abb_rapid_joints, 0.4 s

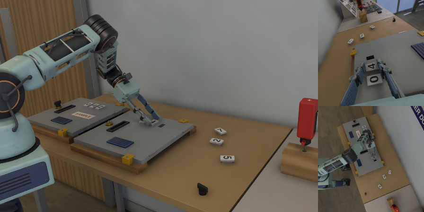R joints -15 73 45 72 -84 98 -32, 563 183 65, 24 -73 -64, -95 -31 0, 42. Torso joints 365. Base. Camera -40 -797 533, 52 78 -34, 82 -57 -7
MoveAbsJ [-15.3,73.1,44.8,72.0,-83.7,98.2,-32.0], vmax, fine, tool0;
g_MoveTo 42.4;
Set_torso [364.5];
Set_base [0.0,0.0,0.0];

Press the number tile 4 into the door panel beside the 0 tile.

MoveAbsJ [-15.8,74.9,44.0,70.7,-84.0,96.9,-32.2], vmax, fine, tool0;
g_MoveTo 33.8;
